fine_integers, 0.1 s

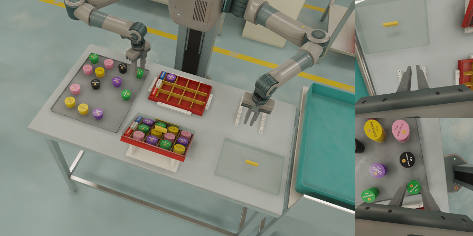R 454 -165 42, 0 0 -100, -94 34 0, 47. L 595 447 102, 0 0 -100, 2 -100 0, 17. Base. Camera 1521 318 1277, -57 -13 -81, -33 94 8
45443,-16463,4237,18065,-25679,12,4693,59547,44702,10219,31387,372,37,1687,0,0,0

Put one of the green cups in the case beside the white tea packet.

45520,-16264,5762,18281,-25509,11,4447,59560,44676,10224,31384,371,35,1687,0,-2,3
